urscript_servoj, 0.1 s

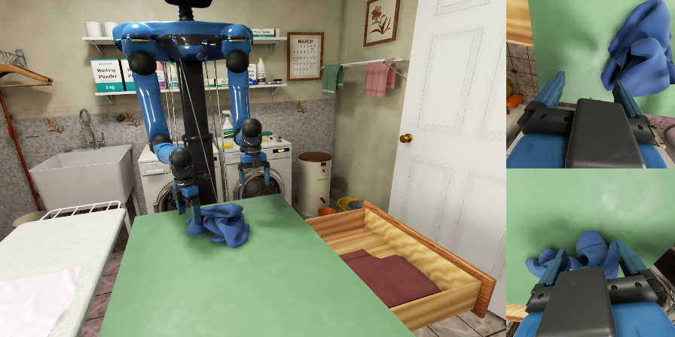R joints -14 13 86 0 -99 75, 501 -108 236, 0 0 -100, -87 -49 0, 91. L joints -8 6 108 0 -109 8, 477 161 310, 8 0 -100, -1 -100 0, 92. Torso joints 790. Base. Camera 1389 -111 697, -91 27 -32, 29 95 -4
servoj([-0.2477, 0.2217, 1.5057, 0.0029, -1.7299, 1.3041]) # right
rq_move(8) # right
servoj([-0.1410, 0.1119, 1.8823, -0.0079, -1.9109, 0.1309]) # left
rq_move(6) # left
set_torso([0.790])
set_base([0.000, 0.000, 0.0000])

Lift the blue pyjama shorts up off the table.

servoj([-0.2545, 0.2202, 1.4770, 0.0030, -1.6976, 1.3595]) # right
